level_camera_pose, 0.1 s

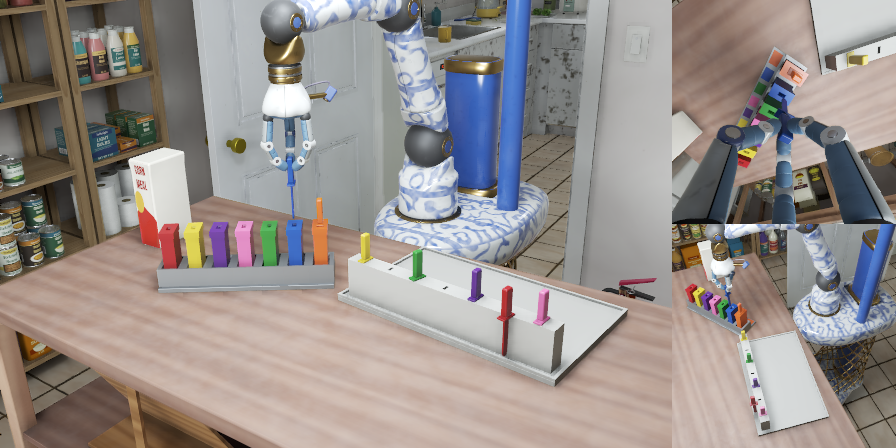R -99 397 1266, -1 100 0, 0 0 -100, 9, tips 0 -12 146, 11 6 147, -11 6 146. Base. Camera 1611, -1 38 92, 100 4 0
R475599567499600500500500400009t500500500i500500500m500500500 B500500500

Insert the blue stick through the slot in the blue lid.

R475601568500600500500500400000t500510495i486492492m513494493
